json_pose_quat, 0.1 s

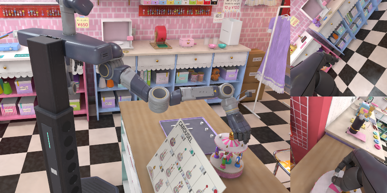R 221 -851 188, 19 -17 -97, -69 -73 -1, 2, tips 16 34 125, 16 59 126, 6 44 69, -10 40 62, -21 40 55. L 410 368 218, 0 0 -100, -92 -39 1, 96, tips 15 12 123, 21 -106 124, 4 -106 125, -13 -107 122, -28 -104 102. Base. Camera -817 -964 858, 76 47 -44, 54 -84 3
{"right": {"position": [0.221, -0.851, 0.188], "rotation": [0.044, 0.921, -0.367, 0.120], "gripper": 0.002, "thumb": [0.016, 0.034, 0.125], "index": [0.016, 0.059, 0.126], "middle": [0.006, 0.044, 0.069], "ring": [-0.010, 0.040, 0.062], "little": [-0.021, 0.040, 0.055]}, "left": {"position": [0.410, 0.368, 0.218], "rotation": [0.003, 0.834, -0.551, -0.001], "gripper": 0.096, "thumb": [0.015, 0.012, 0.123], "index": [0.021, -0.106, 0.124], "middle": [0.004, -0.106, 0.125], "ring": [-0.013, -0.107, 0.122], "little": [-0.028, -0.104, 0.102]}, "base": [0.000, 0.000, 0.000]}

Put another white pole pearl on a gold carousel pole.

{"right": {"position": [0.220, -0.851, 0.186], "rotation": [0.047, 0.921, -0.367, 0.123], "gripper": 0.000, "thumb": [0.016, 0.039, 0.124], "index": [0.017, 0.054, 0.125], "middle": [0.006, 0.043, 0.069], "little": [-0.021, 0.040, 0.056]}, "left": {"rotation": [0.002, 0.834, -0.551, 0.000]}}
